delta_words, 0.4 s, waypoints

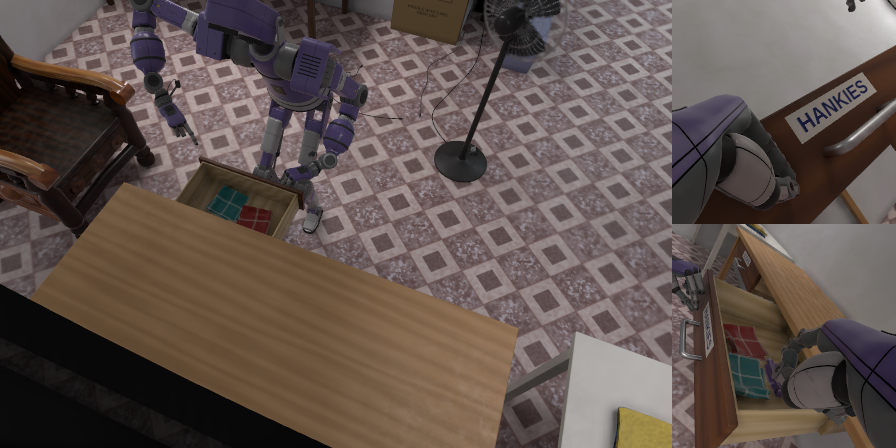R -557 1312 1178, 15 97 -21, 55 -26 -79, 0, tips 33 78 94, 29 110 121, 6 41 64, -10 38 59. L -203 1476 1056, -63 66 -40, 56 75 36, 0, tips 15 -40 124, 17 -51 125, 7 -43 69, -10 -41 61. Base. Camera 2184, 1 86 52, 100 -1 0

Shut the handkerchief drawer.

R right 0i500500500m500500500r500500500 L left 14 near 32 ccw 2t501495499i501504498m500500500r500500501 B500500500
